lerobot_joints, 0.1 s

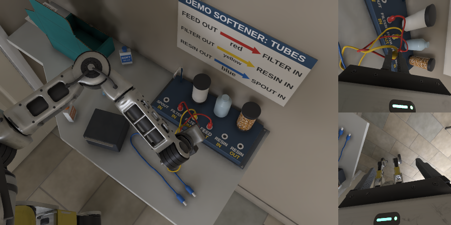R joints 108 45 -84 114 -71 101 -109, 371 -159 269, 0 0 -100, 0 -100 0, 110. L joints 102 32 -120 92 -119 86 -5, 553 278 122, 37 56 -74, 83 16 54, 14. Torso joints 440. Base. Camera 427 -75 1005, 7 44 -90, 99 -16 0
{"right_j1.pos": 108.0, "right_j2.pos": 45.2, "right_j3.pos": -84.5, "right_j4.pos": 113.9, "right_j5.pos": -70.7, "right_j6.pos": 101.2, "right_j7.pos": -108.8, "right_grip.pos": 100, "left_j1.pos": 102.2, "left_j2.pos": 32.1, "left_j3.pos": -120.5, "left_j4.pos": 92.1, "left_j5.pos": -118.9, "left_j6.pos": 85.9, "left_j7.pos": -5.5, "left_grip.pos": 13, "t1.pos": 440.4, "forward.pos": 0.0, "left.pos": 0.0, "turn_left.pos": 0.0}

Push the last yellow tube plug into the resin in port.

{"right_j1.pos": 108.0, "right_j2.pos": 45.2, "right_j3.pos": -84.5, "right_j4.pos": 113.9, "right_j5.pos": -70.7, "right_j6.pos": 101.2, "right_j7.pos": -108.8, "right_grip.pos": 100, "left_j1.pos": 102.0, "left_j2.pos": 28.5, "left_j3.pos": -122.6, "left_j4.pos": 87.5, "left_j5.pos": -120.4, "left_j6.pos": 82.3, "left_j7.pos": -20.0, "left_grip.pos": 0, "t1.pos": 440.4, "forward.pos": 0.0, "left.pos": 0.1, "turn_left.pos": 0.0}
